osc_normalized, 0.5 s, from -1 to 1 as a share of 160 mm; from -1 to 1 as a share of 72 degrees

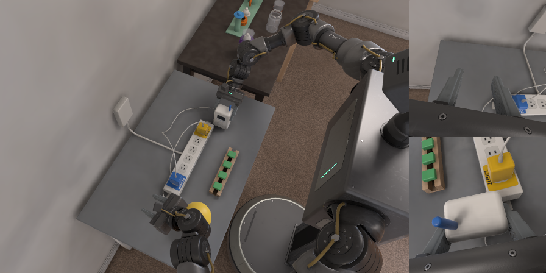R 504 -238 79, 2 66 -75, 100 -3 -1, 70. L 563 276 225, 80 -14 -58, -18 -98 0, 45. Base. Camera 330 472 1176, 16 -46 -87, -92 -40 4

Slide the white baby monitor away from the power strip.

[-0.086, -0.083, 0.002, 0.002, -0.001, -0.248, -0.15, -0.001, 0.000, 0.002, 0.000, 0.000, 0.000, 0.18, 0.000, 0.000, 0.000]
